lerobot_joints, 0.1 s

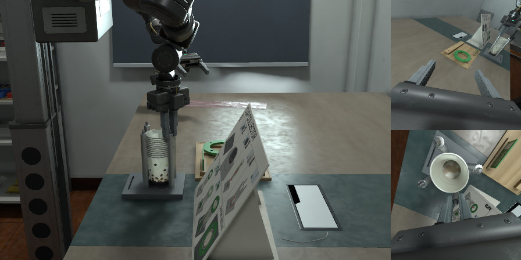R joints 86 48 -121 134 -66 -25 -138, 328 -307 187, 0 0 -100, 77 64 0, 15. L joints 54 74 -110 101 16 33 -127, 427 324 214, 40 -86 -31, -91 -42 2, 88. Torso joints 864. Base. Camera 352 -1556 625, 4 94 -33, 100 -4 -1
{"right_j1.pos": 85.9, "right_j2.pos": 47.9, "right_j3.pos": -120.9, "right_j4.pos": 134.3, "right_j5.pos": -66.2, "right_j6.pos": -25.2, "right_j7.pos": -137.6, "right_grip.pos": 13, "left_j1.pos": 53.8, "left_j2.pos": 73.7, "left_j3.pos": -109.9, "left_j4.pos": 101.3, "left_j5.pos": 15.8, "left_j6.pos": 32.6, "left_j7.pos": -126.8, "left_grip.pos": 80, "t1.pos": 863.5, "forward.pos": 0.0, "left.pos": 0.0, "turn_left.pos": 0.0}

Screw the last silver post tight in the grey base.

{"right_j1.pos": 85.9, "right_j2.pos": 47.9, "right_j3.pos": -121.0, "right_j4.pos": 134.2, "right_j5.pos": -66.1, "right_j6.pos": -25.2, "right_j7.pos": -108.2, "right_grip.pos": 0, "left_j1.pos": 53.7, "left_j2.pos": 73.7, "left_j3.pos": -110.0, "left_j4.pos": 101.3, "left_j5.pos": 15.8, "left_j6.pos": 32.6, "left_j7.pos": -126.8, "left_grip.pos": 80, "t1.pos": 863.9, "forward.pos": 0.0, "left.pos": 0.0, "turn_left.pos": 0.0}
